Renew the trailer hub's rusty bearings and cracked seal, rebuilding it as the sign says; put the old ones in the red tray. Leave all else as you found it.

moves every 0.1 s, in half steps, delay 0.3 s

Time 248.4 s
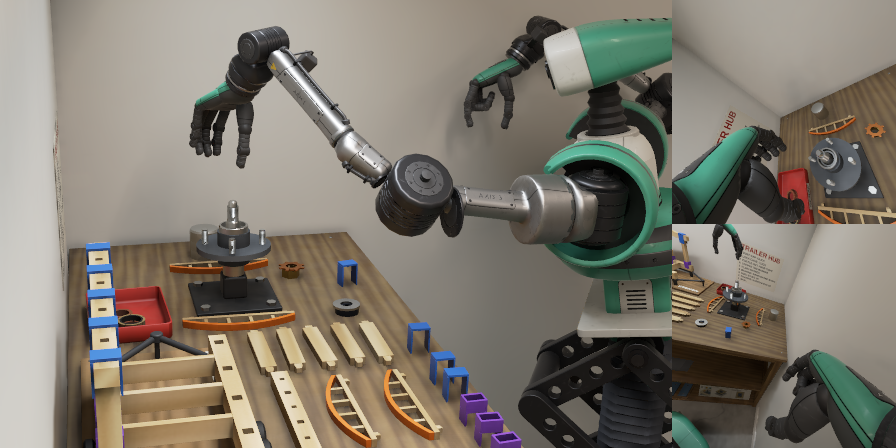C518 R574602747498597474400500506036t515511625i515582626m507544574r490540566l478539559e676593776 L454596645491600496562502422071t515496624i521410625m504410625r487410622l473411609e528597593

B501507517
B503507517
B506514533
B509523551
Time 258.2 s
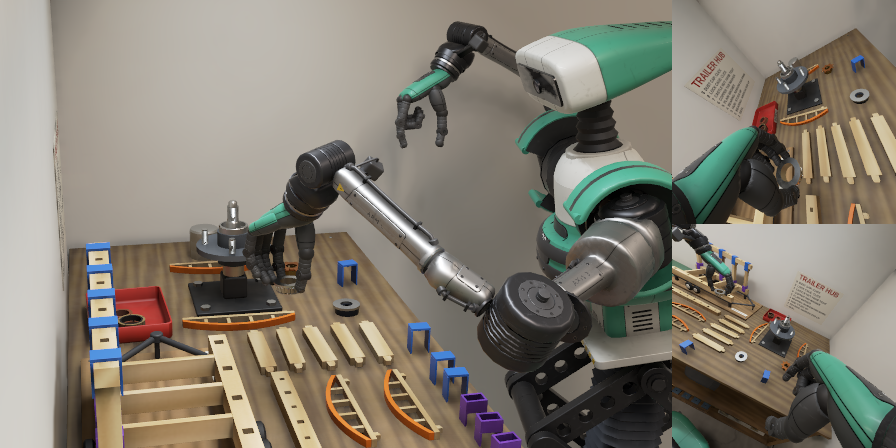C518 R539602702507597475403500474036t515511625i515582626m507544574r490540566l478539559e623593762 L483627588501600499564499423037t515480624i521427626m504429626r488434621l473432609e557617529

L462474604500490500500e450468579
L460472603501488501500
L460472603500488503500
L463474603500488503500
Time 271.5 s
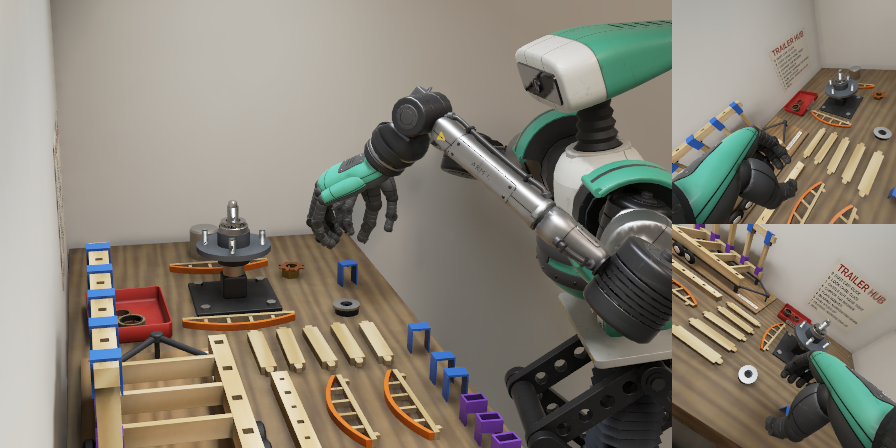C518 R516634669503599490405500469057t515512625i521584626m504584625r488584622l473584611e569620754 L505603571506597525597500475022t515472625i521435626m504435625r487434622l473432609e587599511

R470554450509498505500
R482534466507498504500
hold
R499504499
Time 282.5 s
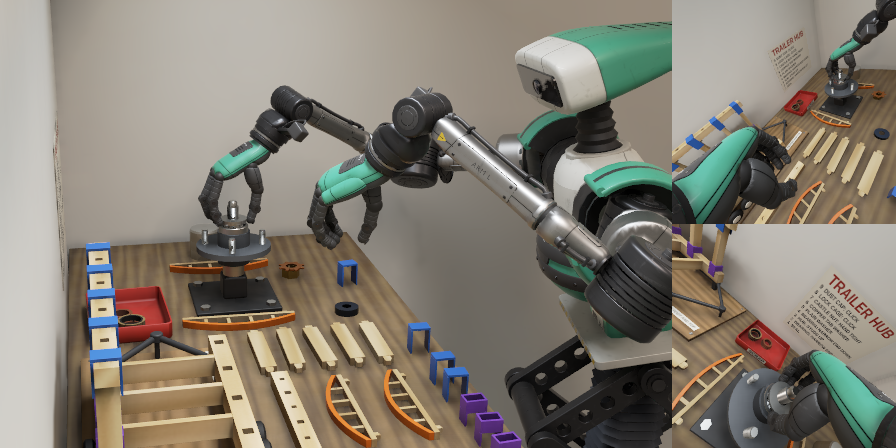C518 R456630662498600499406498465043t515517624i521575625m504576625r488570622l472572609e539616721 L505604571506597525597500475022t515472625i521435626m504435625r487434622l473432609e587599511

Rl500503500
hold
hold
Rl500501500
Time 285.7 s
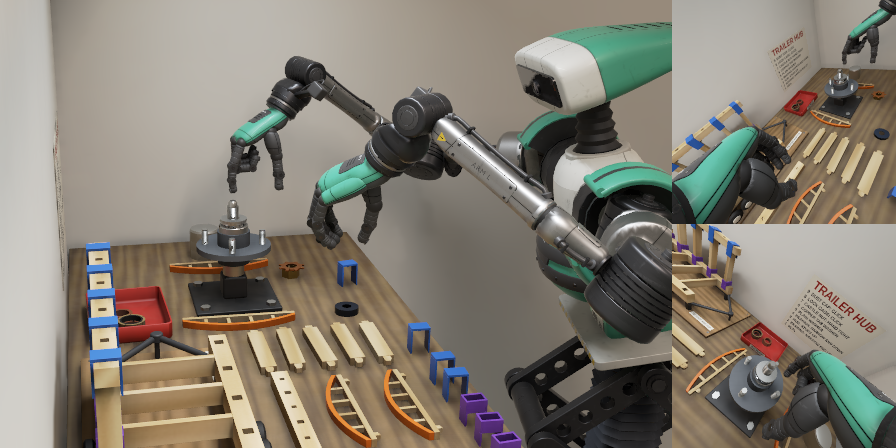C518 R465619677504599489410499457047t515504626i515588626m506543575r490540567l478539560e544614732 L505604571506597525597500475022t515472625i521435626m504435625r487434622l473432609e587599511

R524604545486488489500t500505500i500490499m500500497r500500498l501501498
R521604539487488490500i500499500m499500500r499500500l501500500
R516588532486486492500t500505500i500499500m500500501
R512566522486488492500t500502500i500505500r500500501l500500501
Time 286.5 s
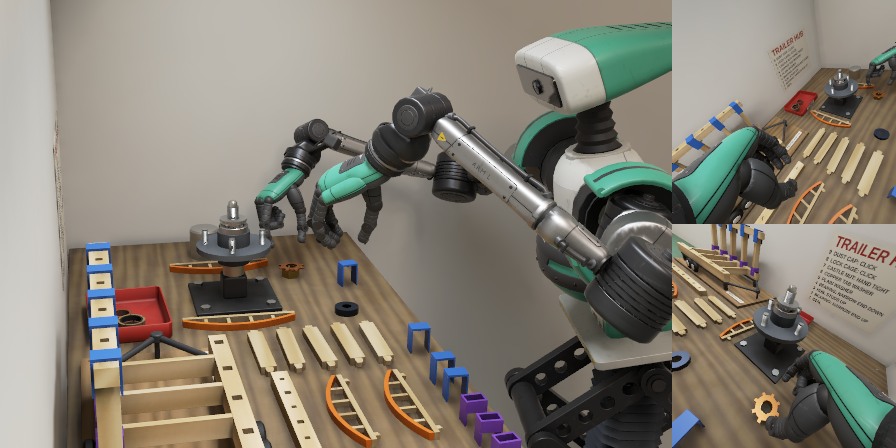C518 R477652695519594472418499442035t515512625i515581625m506543574r490540566l479539559e563631747 L505604571506597525597500475022t515472625i521435626m504435625r487434622l473432609e587599511

hold
R506510497500488500500
R510520493500474500500
R510528490500468500500
R508528491500470500500e484502485
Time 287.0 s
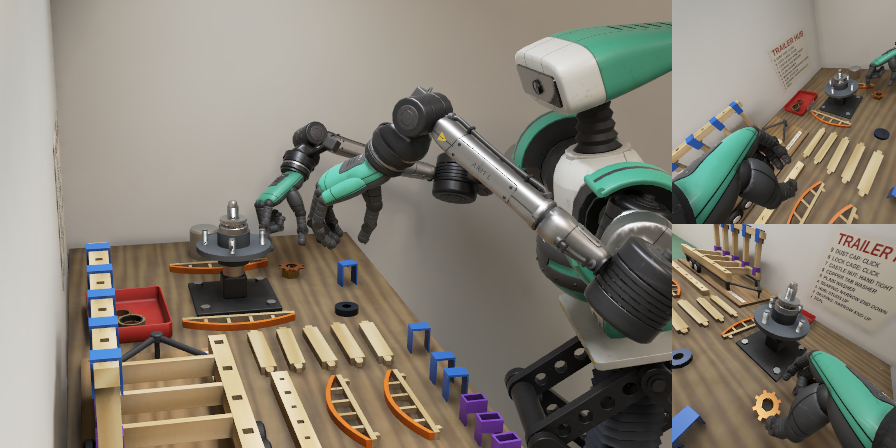C518 R477653695520594472419500442036t515512625i515582625m506543574r490540566l479539559e563631747 L505604571506597525597500475022t515472625i521435626m504435625r487434622l473432609e587599511

R506534494500480500500
R506538497500490500500
R503542497
R501538499
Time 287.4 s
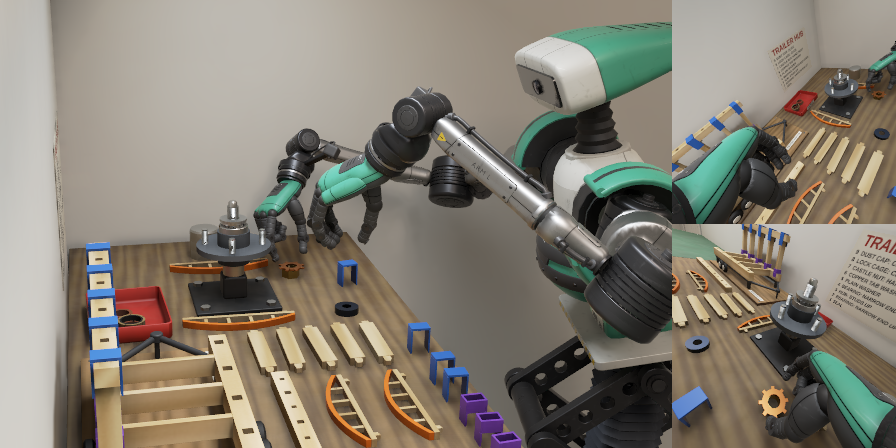C518 R479658694525594476431500428036t515512625i515582625m506543574r490540566l479539559e561633744 L505604571506597525597500475022t515472625i521435626m504435625r487434622l473432609e587599511

R500524500
hold
hold
Rt499499500
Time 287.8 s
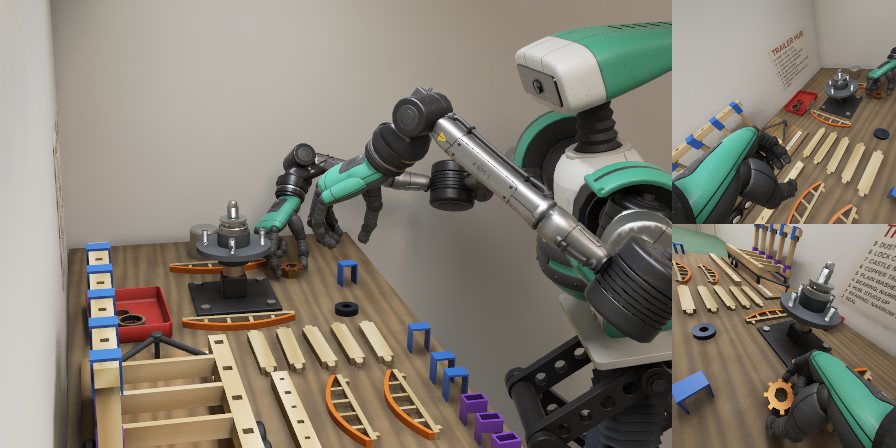C518 R479665693526594477434500425036t515512625i515582625m506543574r490540566l479539559e561635743 L505604571506597525597500475022t515472625i521435626m504435625r487434622l473432609e587599511

hold
R503500500499500501500t498499500
R503488500
R501482501
R499484501
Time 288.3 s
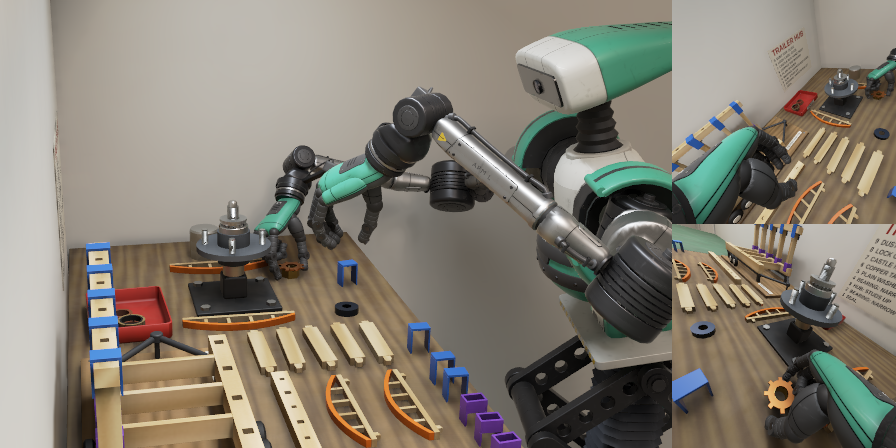C518 R479666693526594478434500425036t516512624i515582625m506543574r490540566l479539559e561635743 L505604571506597525597500475022t515472625i521435626m504435625r487434622l473432609e587599511

Rt501500500
hold
hold
Rt500505500i500494500
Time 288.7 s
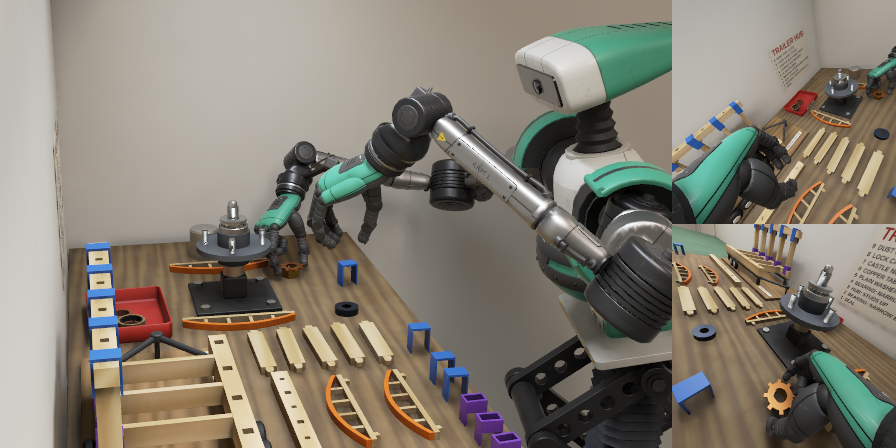C518 R479663693525594477434499425037t514511624i515582625m506543574r490540566l479539559e561634743 L505604571506597525597500475022t515472625i521435626m504435625r487434622l473432609e587599511

Rt500511500i500489500
Rt500511500i500489500
Rt500502500i500497500r500500499
Rt500506499i500493499m500500498r500501498l500500498
Rt501510498i501490498m500500497r500500497l501500497
R501496499t501511498i501489498m500500497r500500497
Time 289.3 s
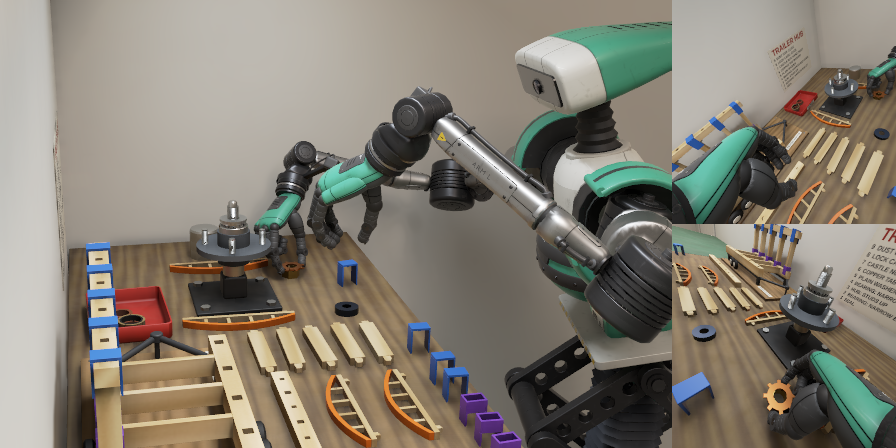C518 R479663693525594477434499425026t515518625i515575625m506543574r490540566l479539559e561634743 L505604571506597525597500475022t515472625i521435626m504435625r487434622l473432609e587599511

R501490499t501511498i501490498m500500497r500500497l501501497
R500488500i501490498m500500497r500500497
Ri501490498m500500497r500500497l500500498
Rm500500497r500500497l500500498
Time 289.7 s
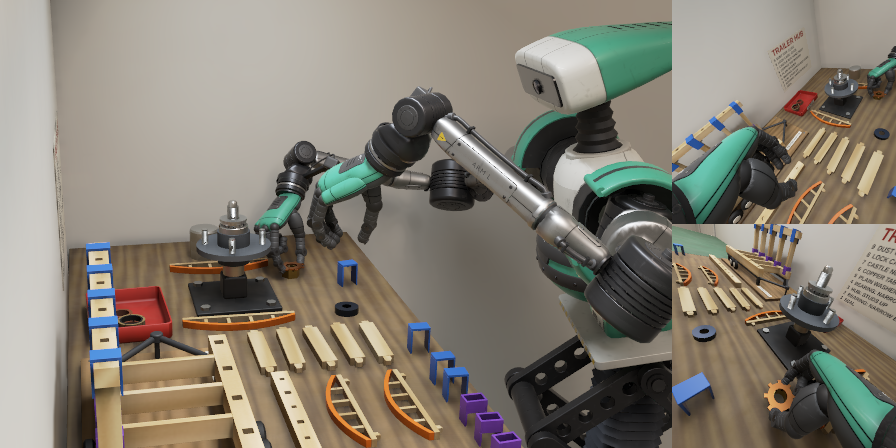C518 R479663693525594477434499425020t515522624i515570625m506543571r490540563l479539557e561634743 L505604571506597525597500475022t515472625i521435626m504435625r487434622l473432609e587599511

hold
Rm500500497r500501497l500501498
R503496500
R503480500m500500497l500501498
R500462500t500511498m500501498r499501499
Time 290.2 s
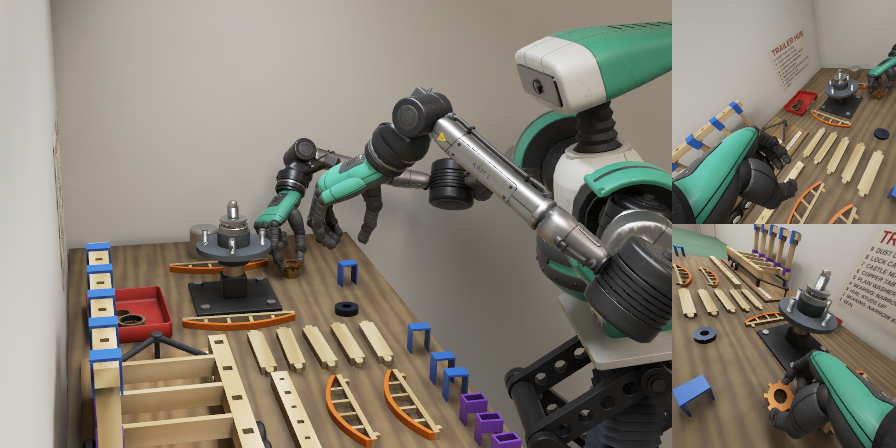C518 R479662693525594477434499425020t515522624i515570625m506544567r490540559l479540553e561634743 L505604571506597525597500475022t515472625i521435626m504435625r487434622l473432609e587599511

R496448496
R494444492
R490432485500502500500i501489498m500501499r500501499l500501500
R484420479500504500500
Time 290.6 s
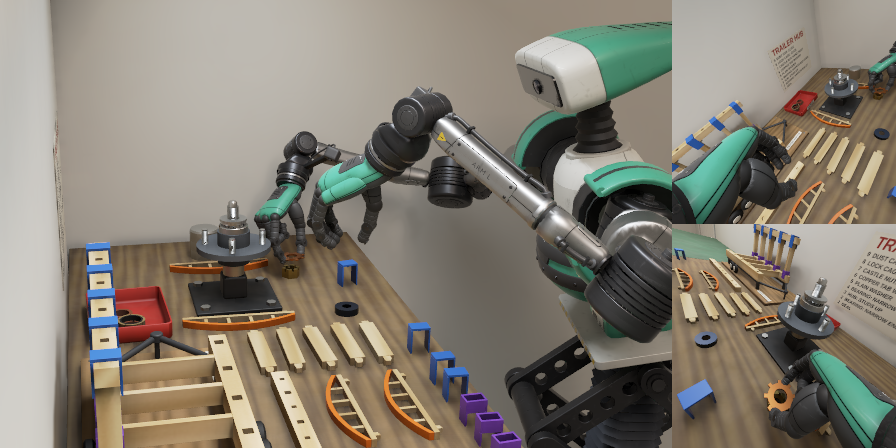C518 R479658693525594477434499425020t515522624i515570625m506544564r490541557l478541551e560633743 L505604571506597525597500475022t515472625i521435626m504435625r487434622l473432609e587599511

R479408472500506500500
R475404468e460454473
R471406461499504501500
R465412456499504501500
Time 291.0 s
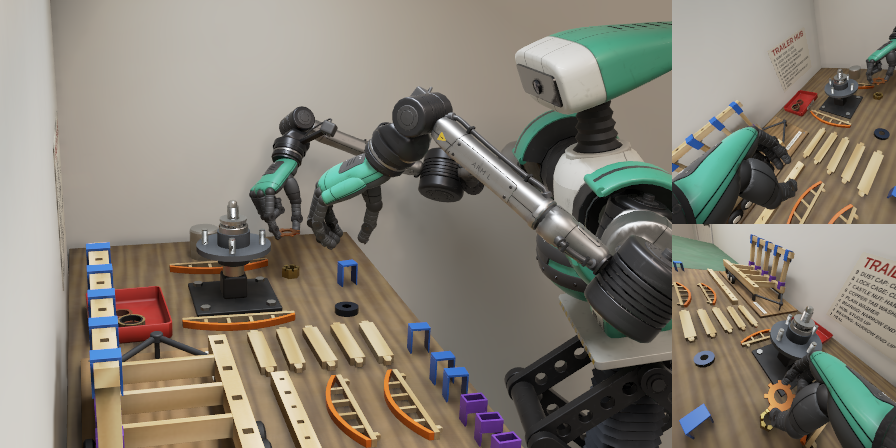C518 R477643690525594476433499426020t515522624i515570625m506545563r490542556l478542551e556628741 L505604571506597525597500475022t515472625i521435626m504435625r487434622l473432609e587599511

R458426446499506501500
R449440435500506500500
R442466428500506500500
R439484425
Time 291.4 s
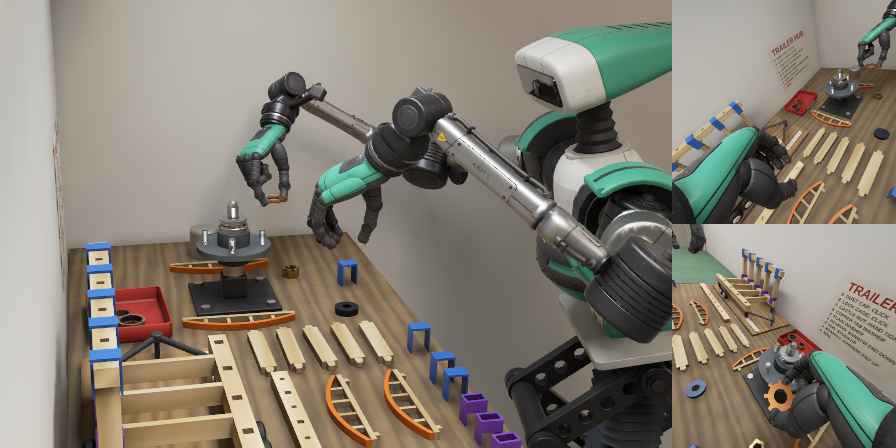C518 R470625682524594475431499428020t515522624i515570625m506545563r490542556l478542551e547619734 L505604571506597525597500475022t515472625i521435626m504435625r487434622l473432609e587599511

R447500436499506501500
R462502453
R481502476
R493500493
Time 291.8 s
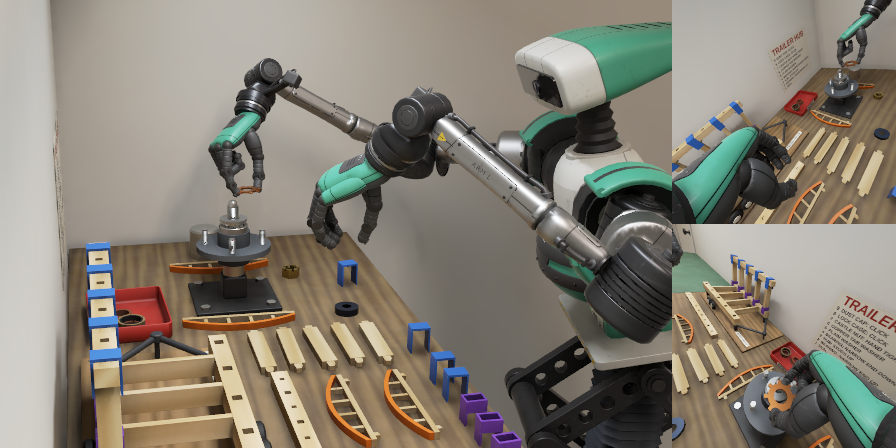C518 R459619668523594475429499430020t515522624i515570625m506545563r490542556l478542551e538610719 L505604571506597525597500475022t515472625i521435626m504435625r487434622l473432609e587599511

R499500501
hold
hold
R500508500500502500500
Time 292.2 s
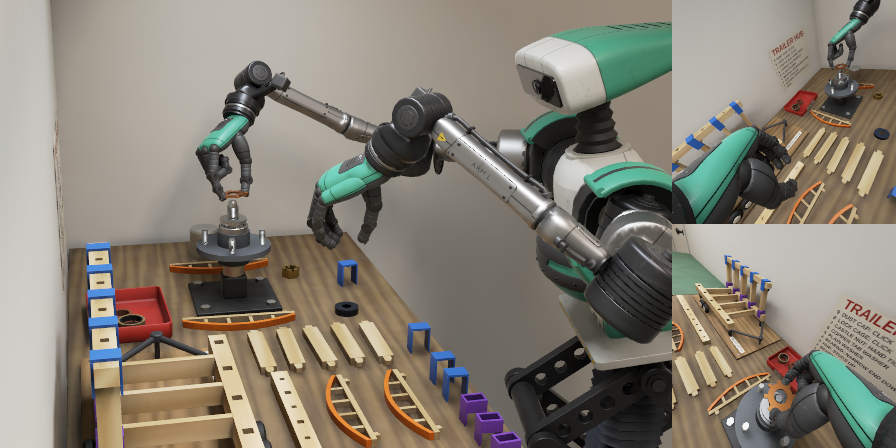C518 R455619663523594474427498431020t515522624i515570625m506545563r490542556l478542551e535607712 L505604571506597525597500475022t515472625i521435626m504435625r487434622l473432609e587599511

R500516500
R500522500
R499520499
R499514499
R498508496
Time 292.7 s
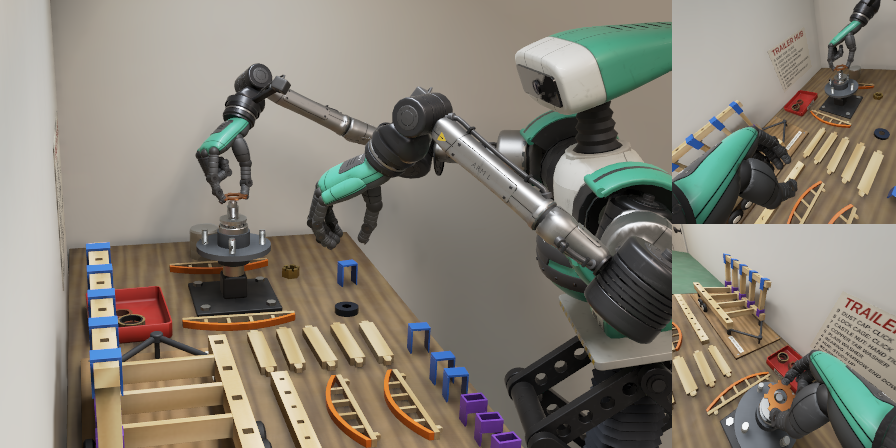C518 R455621663522594474427498432020t515522624i515570625m506545563r490542556l478542551e535608713 L505604571506597525597500475022t515472625i521435626m504435625r487434622l473432609e587599511

R501504499
R504502498
R506500503
hold
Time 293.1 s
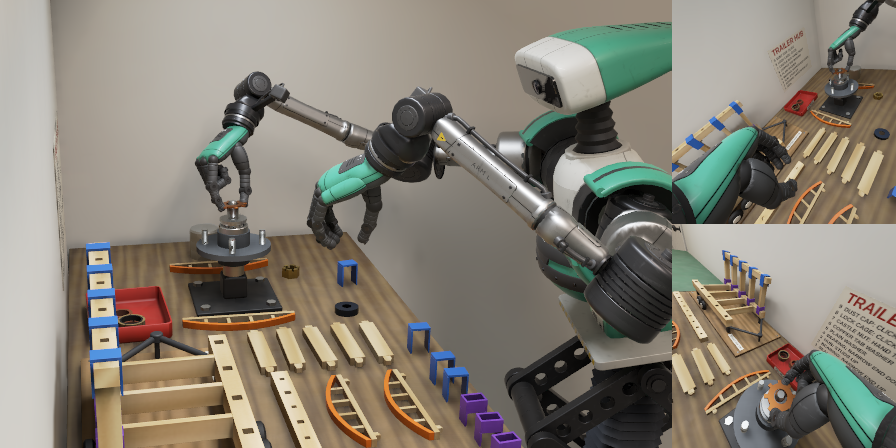C518 R454624663522594474427498432020t515522624i515570625m506545563r490542556l478542551e535610713 L505604571506597525597500475022t515472625i521435626m504435625r487434622l473432609e587599511

R502500504
R499500504
R497500503
R496500502
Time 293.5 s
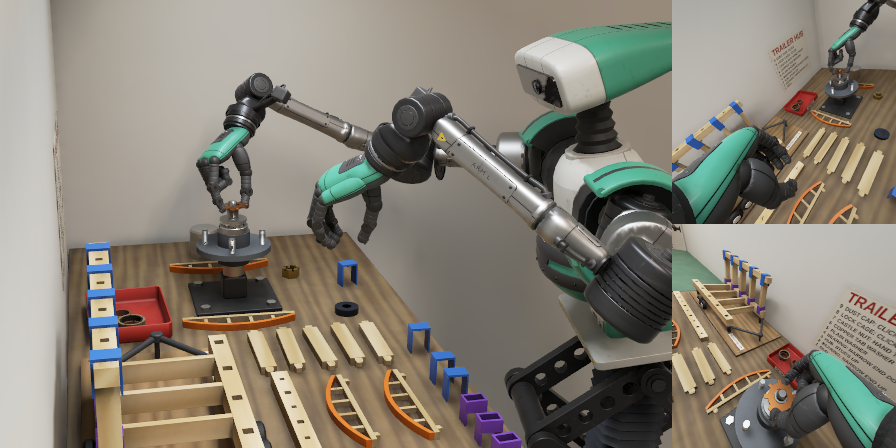C518 R455624663522594474427498432020t514522624i515570625m506545563r490542556l478542551e536611714 L505604571506597525597500475022t515472625i521435626m504435625r487434622l473432609e587599511

R497500497
R498500496
R503502497
R504502498
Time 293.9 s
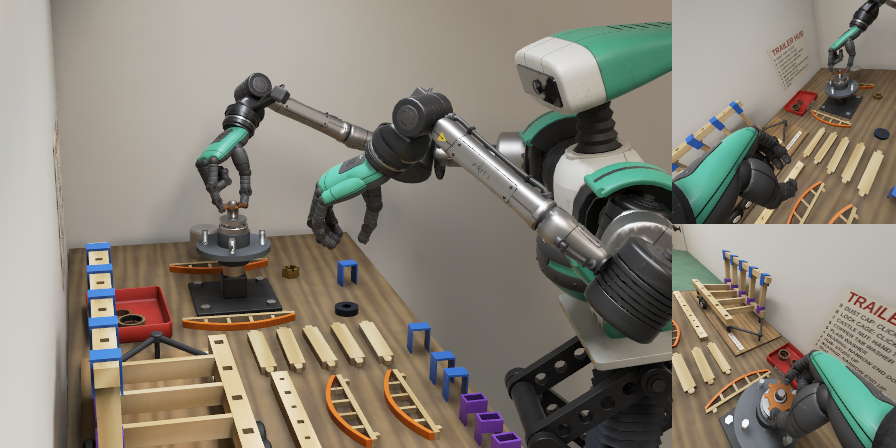C518 R455624663522594473427498432020t515523624i515570625m506545563r490542556l478542551e536610713 L505604571506597525597500475022t515472625i521435626m504435625r487434622l473432609e587599511

R504500501
R503498503t502510498r500501500
R502500504
hold
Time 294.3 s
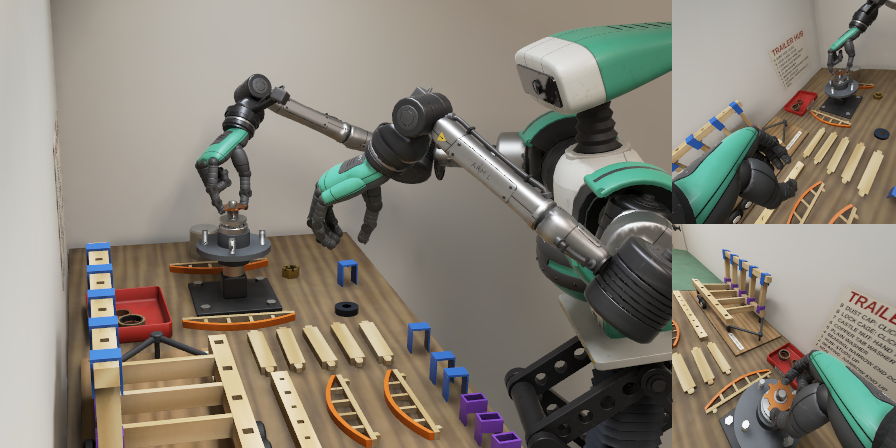C518 R455625663522594474427498432020t515523624i515570625m506545563r490542556l478542551e536611714 L505604571506597525597500475022t515472625i521435626m504435625r487434622l473432609e587599511

R500500503
R500500500
hold
hold
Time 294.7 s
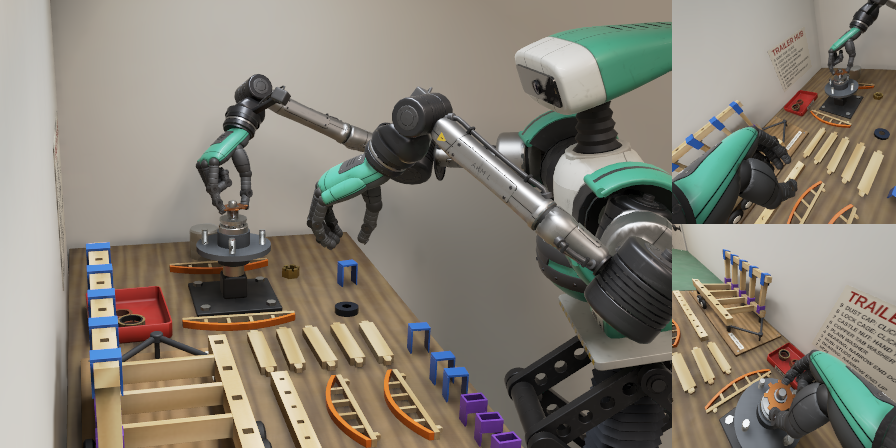C518 R455625663522594474427498432020t516523624i515570625m506545563r490543556l478542551e536611714 L505604571506597525597500475022t515472625i521435626m504435625r487434622l473432609e587599511

R500498500
hold
hold
hold
R500510500
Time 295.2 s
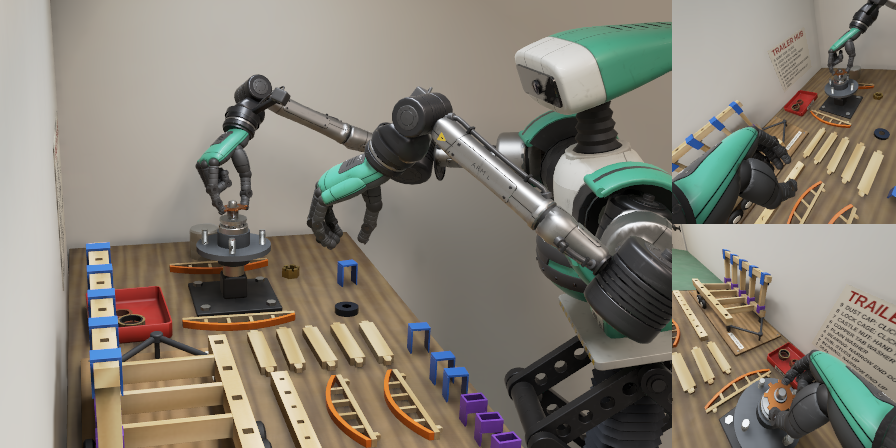C518 R455625663522594474427498432020t516523624i515570625m506545563r490543556l478542551e536611714 L505604571506597525597500475022t515472625i521435626m504435625r487434622l473432609e587599511

R500522500
R500520500t500510498
hold
hold
hold
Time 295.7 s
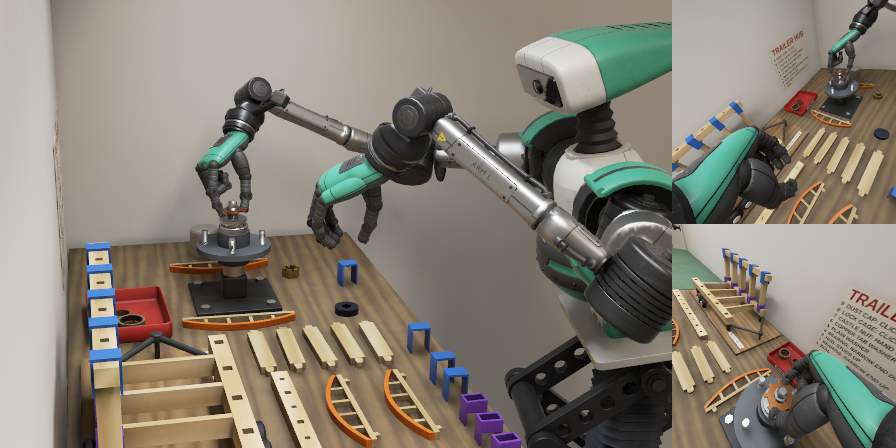C518 R455627663522594474427498432020t516523624i515570625m506545563r490543556l478542551e536612714 L505604571506597525597500475022t515472625i521435626m504435625r487434622l473432609e587599511

Rt499507499i501491498
Rt500502500i501497500
Rt500499500i500501500
Rt500499500i500502500
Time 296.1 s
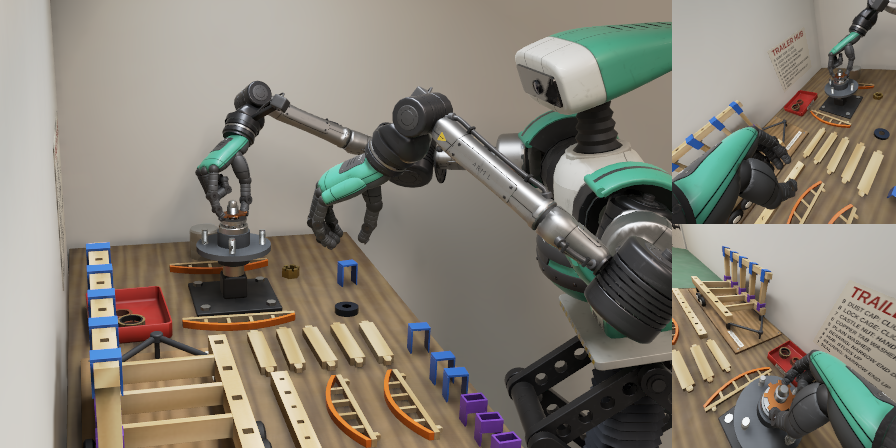C518 R455628663522594474427498432020t516523624i515570625m506545563r490543556l478542551e536613714 L505604571506597525597500475022t515472625i521435626m504435625r487434622l473432609e587599511

Rt500498500i500502500
Rt500498500i500502500
Rt500494500i500506500m500499502r500499501l500499501
Rt500492500i500507500m500499505r500500503l500500503
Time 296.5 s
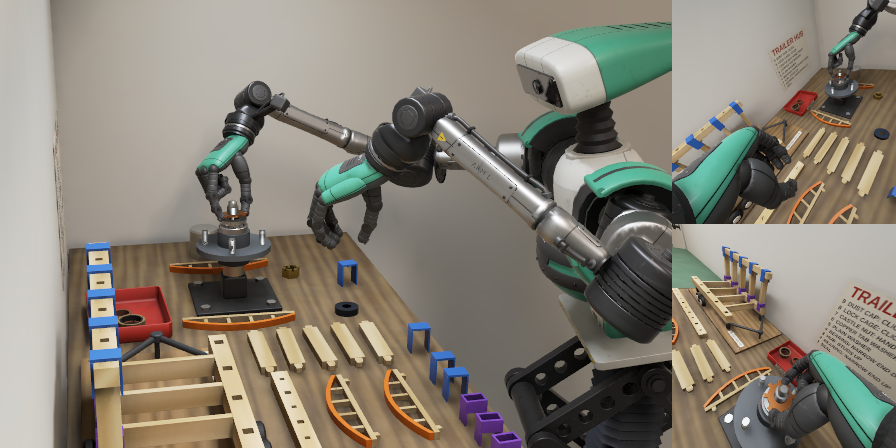C518 R455628663522594474427498432023t515521624i515572625m506545563r490543556l478542551e536613714 L505604571506597525597500475022t515472625i521435626m504435625r487434622l473432609e587599511

Rt500494500i500506500m500500506r500498505l500499504
Rm500500506r500499503l501498506
Rm500500506r500497504
Rm500499505r500498504l500500502
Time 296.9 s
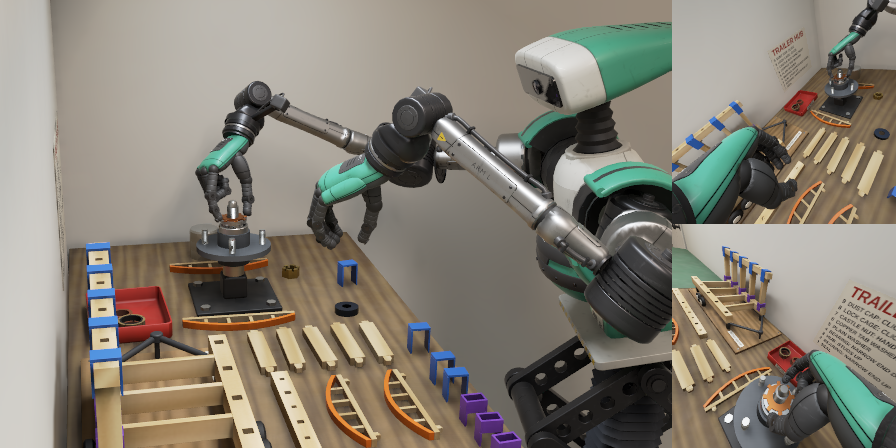C518 R455628663522594474427498432032t515514624i515578625m506544566r490543558l478542553e536613714 L505604571506597525597500475022t515472625i521435626m504435625r487434622l473432609e587599511

Rl500500502
Rr500500502
R501494501t500501500m500500501r500501501l501499502
R501472501r500501501
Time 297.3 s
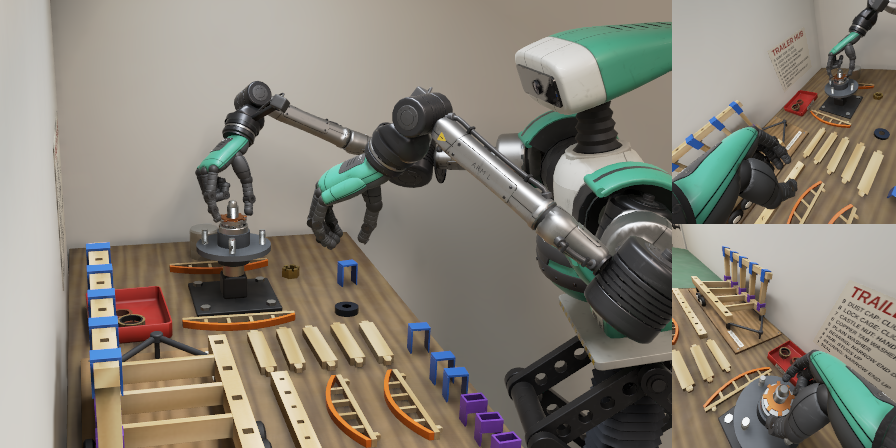C518 R455628663522594474427498432034t515513624i515580625m506544573r490539564l478540558e536613714 L505604571506597525597500475022t515472625i521435626m504435625r487434622l473432609e587599511

R506448506
R526442528504502504500r500500501e511482535
R551458557509508505500e527504576
R568486579513512507500
R573512583514512508500
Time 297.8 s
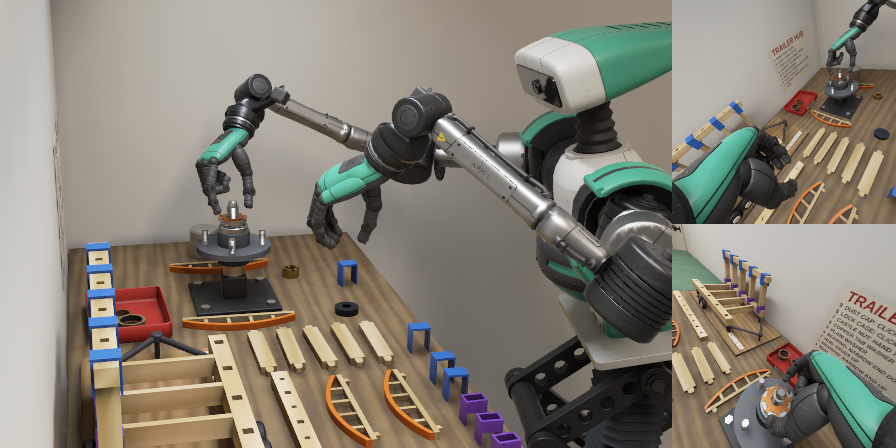C518 R455623663522594473427498432034t515513624i515580625m506544574r490540565l479539560e536610714 L505604571506597525597500475022t515472625i521435626m504435625r487434622l473432609e587599511

R566546573514512508500
R554574562514514508500
R542594548514514508500
R536602540517514508500
